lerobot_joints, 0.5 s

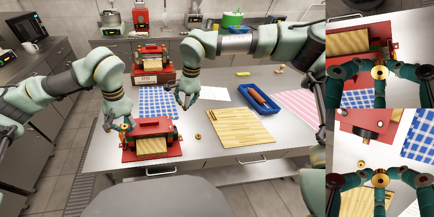R joints 113 32 -111 101 -101 94 -131, 499 -156 189, 0 0 -100, 97 -25 0, 23, tips 0 -19 146, 18 10 146, -17 10 146. L joints 85 27 -72 116 -138 136 149, 422 95 179, 0 1 -100, -37 93 1, 24, tips 0 20 146, 17 -10 146, -17 -10 146. Torso joints 383. Base. Head -7 45. Camera 108 -11 570, 70 -9 -71, -12 -99 0
{"right_j1.pos": 112.7, "right_j2.pos": 32.2, "right_j3.pos": -110.6, "right_j4.pos": 100.8, "right_j5.pos": -101.2, "right_j6.pos": 94.3, "right_j7.pos": -130.6, "right_grip.pos": 16, "right_thumb_x.pos": 0.0, "right_thumb_y.pos": -18.7, "right_thumb_z.pos": 145.7, "right_index_x.pos": 18.1, "right_index_y.pos": 10.1, "right_index_z.pos": 145.8, "right_middle_x.pos": -17.2, "right_middle_y.pos": 9.7, "right_middle_z.pos": 145.7, "left_j1.pos": 85.0, "left_j2.pos": 27.5, "left_j3.pos": -71.6, "left_j4.pos": 115.8, "left_j5.pos": -138.0, "left_j6.pos": 135.7, "left_j7.pos": 148.7, "left_grip.pos": 17, "left_thumb_x.pos": 0.0, "left_thumb_y.pos": 20.1, "left_thumb_z.pos": 145.9, "left_index_x.pos": 17.0, "left_index_y.pos": -9.6, "left_index_z.pos": 145.9, "left_middle_x.pos": -17.1, "left_middle_y.pos": -9.7, "left_middle_z.pos": 145.6, "t1.pos": 382.9, "forward.pos": 0.0, "left.pos": 0.0, "turn_left.pos": 0.0, "pan.pos": -6.9, "tilt.pos": 44.6}

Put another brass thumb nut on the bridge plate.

{"right_j1.pos": 111.4, "right_j2.pos": 23.0, "right_j3.pos": -109.4, "right_j4.pos": 102.0, "right_j5.pos": -99.6, "right_j6.pos": 90.5, "right_j7.pos": -162.2, "right_grip.pos": 6, "right_thumb_x.pos": 0.0, "right_thumb_y.pos": -7.8, "right_thumb_z.pos": 140.9, "right_index_x.pos": 3.0, "right_index_y.pos": 1.7, "right_index_z.pos": 137.9, "right_middle_x.pos": -2.4, "right_middle_y.pos": 1.7, "right_middle_z.pos": 137.9, "left_j1.pos": 84.0, "left_j2.pos": 26.2, "left_j3.pos": -70.7, "left_j4.pos": 116.0, "left_j5.pos": -138.9, "left_j6.pos": 136.5, "left_j7.pos": 153.5, "left_grip.pos": 6, "left_thumb_x.pos": 0.0, "left_thumb_y.pos": 9.0, "left_thumb_z.pos": 141.3, "left_index_x.pos": 2.2, "left_index_y.pos": -2.2, "left_index_z.pos": 138.9, "left_middle_x.pos": -3.0, "left_middle_y.pos": -1.6, "left_middle_z.pos": 138.7, "t1.pos": 383.0, "forward.pos": 0.0, "left.pos": 0.1, "turn_left.pos": 0.0, "pan.pos": -6.9, "tilt.pos": 44.6}
